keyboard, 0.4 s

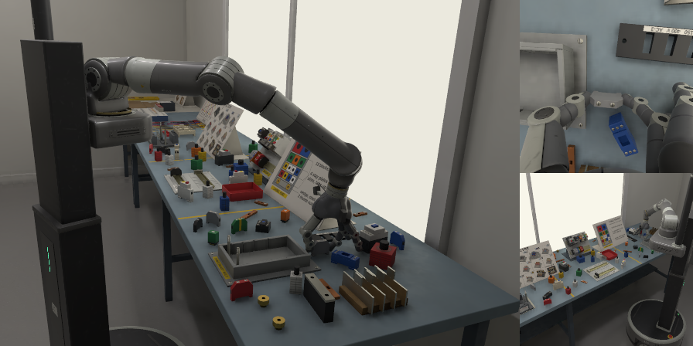R 202 575 1184, -15 98 13, 92 9 38, 49, tips 0 -37 175, 30 114 165, 0 35 177, -30 114 165. Base. Camera 608, 1 29 96, 100 -3 0

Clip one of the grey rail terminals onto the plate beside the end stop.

> r6 x15 thumb 0 -6 4 index 0 -10 6 middle 0 7 6 ring 0 -10 6
